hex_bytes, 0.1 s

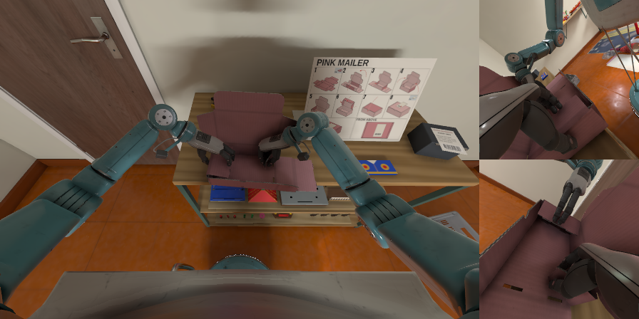R 102 522 337, 0 99 -15, -92 6 39, 0, tips 16 38 124, 20 51 124, 2 47 123. L -73 477 311, 16 99 -1, -98 16 9, 60, tips 15 -9 125, 21 -84 125, 4 -84 126. Base. Head 0 56. Camera 1300, 0 83 56, 100 0 0

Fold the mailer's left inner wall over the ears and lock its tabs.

800800800800800800FFF80080080080080080080080080080180B80A8387FC7FF69C80B80C802800800800800800800800800800800800
